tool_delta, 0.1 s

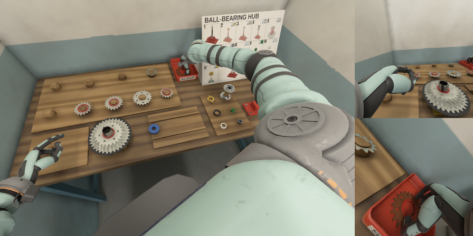R 64 565 668, -1 100 0, -29 0 96, 29, tips 13 11 91, 13 68 91, 5 37 62. L -295 441 152, 47 71 53, 61 18 -77, 0, tips 28 -65 80, 24 -92 102, 4 -34 54. Base. Camera 579, 4 84 54, 100 -5 0

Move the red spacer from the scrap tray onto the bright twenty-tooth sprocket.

R500499508500500500501t500499500i500499500m500500501 L500500500t500500500i500501500m500500500 B500500500
